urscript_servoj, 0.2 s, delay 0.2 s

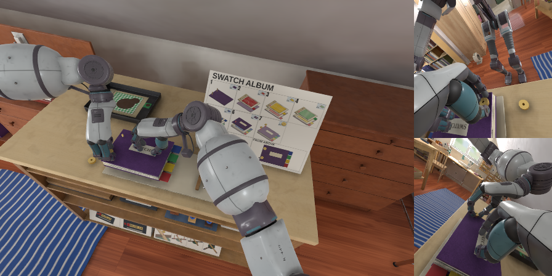R joints 87 37 -59 95 107 -66 -54, 695 3 99, -4 29 -96, -13 95 29, 26, tips 22 35 153, 30 81 154, 6 81 154. L joints 110 41 -88 95 120 -89 -96, 639 117 93, 1 -2 -100, 85 53 0, 16, tips 21 -40 152, 33 -78 154, 9 -76 153. Torso joints 406. Base. Camera 369 -301 672, 61 19 -77, 37 -92 7
servoj([1.5251, 0.6433, -1.0370, 1.6540, 1.8729, -1.1529, -0.9472]) # right
rq_move(200) # right
set_thumb([0.022, 0.035, 0.153]) # right
set_index([0.030, 0.081, 0.154]) # right
set_middle([0.006, 0.081, 0.154]) # right
servoj([1.9237, 0.7188, -1.5323, 1.6559, 2.0913, -1.5496, -1.6796]) # left
rq_move(220) # left
set_thumb([0.021, -0.040, 0.152]) # left
set_index([0.033, -0.078, 0.154]) # left
set_middle([0.009, -0.076, 0.153]) # left
set_torso([0.406])
set_base([0.000, 0.000, 0.0000])

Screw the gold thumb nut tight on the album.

servoj([1.5184, 0.6415, -1.0362, 1.6512, 1.8743, -1.1481, -0.9553]) # right
rq_move(189) # right
set_thumb([0.022, 0.030, 0.154]) # right
set_index([0.030, 0.082, 0.155]) # right
set_middle([0.006, 0.082, 0.154]) # right
servoj([1.9205, 0.7677, -1.5275, 1.6967, 2.0860, -1.4296, -1.4817]) # left
rq_move(215) # left
set_thumb([0.021, -0.039, 0.153]) # left
set_index([0.033, -0.079, 0.154]) # left
set_middle([0.009, -0.077, 0.153]) # left
set_base([0.000, 0.000, 0.0001])
